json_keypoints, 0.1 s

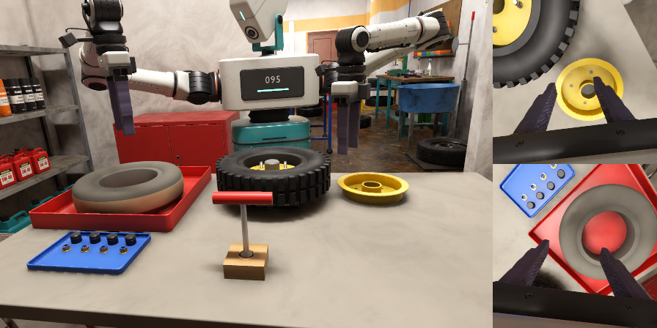R 406 -400 1078, 0 0 -100, -90 -44 0, 88. L 392 152 984, 0 -1 -100, -74 67 -1, 64. Base. Camera 1179 -169 1197, -95 6 -29, 8 99 -6
{"right": {"points": [405.5, -399.7, 1197.6, 454.8, -376.2, 1077.8, 357.3, -423.6, 1077.4]}, "left": {"points": [392.2, 152.7, 1103.5, 361.1, 180.4, 983.3, 423.7, 123.6, 983.7]}, "base": [0.0, 0.0, 0.000]}

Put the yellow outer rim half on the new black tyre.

{"right": {"points": [405.7, -399.8, 1197.4, 454.8, -376.3, 1077.5, 357.4, -423.7, 1077.3]}, "left": {"points": [402.3, 186.3, 1075.7, 363.6, 204.2, 955.8, 440.4, 168.9, 955.6]}, "base": [0.1, -0.1, 0.000]}
